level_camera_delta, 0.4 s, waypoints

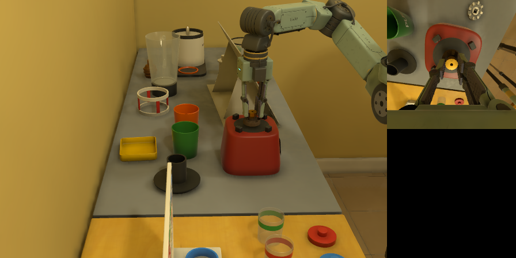R 164 532 1191, 0 100 0, 98 0 20, 25. Base. Camera 700, 0 45 90, 100 0 0

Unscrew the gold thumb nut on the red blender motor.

R500499500500399500489 B499500500
